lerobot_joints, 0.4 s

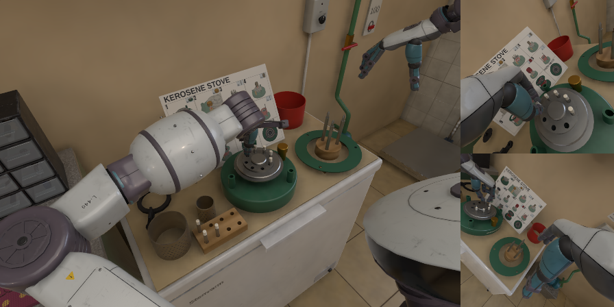R joints 37 104 31 111 110 -76 9, 595 -438 323, -1 0 -100, 94 34 -1, 119, tips 21 -14 152, 30 130 154, 6 130 155. L joints 142 38 -90 117 70 -69 60, 715 -26 158, 8 -3 -100, -90 43 -8, 0, tips 22 -46 153, 25 -71 154, 9 -56 79. Torso joints 272. Camera 143 308 720, 68 -33 -66, -48 -88 -5
{"right_j1.pos": 37.0, "right_j2.pos": 104.1, "right_j3.pos": 30.6, "right_j4.pos": 111.0, "right_j5.pos": 110.1, "right_j6.pos": -76.3, "right_j7.pos": 9.4, "right_grip.pos": 100, "right_thumb_x.pos": 21.3, "right_thumb_y.pos": -13.6, "right_thumb_z.pos": 151.9, "right_index_x.pos": 30.0, "right_index_y.pos": 129.6, "right_index_z.pos": 153.6, "right_middle_x.pos": 5.7, "right_middle_y.pos": 130.3, "right_middle_z.pos": 154.5, "left_j1.pos": 142.2, "left_j2.pos": 37.8, "left_j3.pos": -90.0, "left_j4.pos": 116.6, "left_j5.pos": 70.2, "left_j6.pos": -69.4, "left_j7.pos": 59.5, "left_grip.pos": 0, "left_thumb_x.pos": 21.8, "left_thumb_y.pos": -46.2, "left_thumb_z.pos": 152.5, "left_index_x.pos": 24.8, "left_index_y.pos": -70.8, "left_index_z.pos": 154.1, "left_middle_x.pos": 8.8, "left_middle_y.pos": -56.0, "left_middle_z.pos": 78.5, "t1.pos": 271.8}

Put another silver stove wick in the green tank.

{"right_j1.pos": 37.0, "right_j2.pos": 104.1, "right_j3.pos": 30.6, "right_j4.pos": 111.0, "right_j5.pos": 110.1, "right_j6.pos": -76.3, "right_j7.pos": 9.4, "right_grip.pos": 100, "right_thumb_x.pos": 21.2, "right_thumb_y.pos": -13.5, "right_thumb_z.pos": 151.9, "right_index_x.pos": 30.0, "right_index_y.pos": 129.5, "right_index_z.pos": 153.6, "right_middle_x.pos": 5.7, "right_middle_y.pos": 130.2, "right_middle_z.pos": 154.5, "left_j1.pos": 141.3, "left_j2.pos": 37.8, "left_j3.pos": -90.3, "left_j4.pos": 117.0, "left_j5.pos": 69.1, "left_j6.pos": -69.1, "left_j7.pos": 60.1, "left_grip.pos": 0, "left_thumb_x.pos": 24.3, "left_thumb_y.pos": -56.3, "left_thumb_z.pos": 149.4, "left_index_x.pos": 26.1, "left_index_y.pos": -61.9, "left_index_z.pos": 151.0, "left_middle_x.pos": 8.8, "left_middle_y.pos": -56.1, "left_middle_z.pos": 78.6, "t1.pos": 271.9}
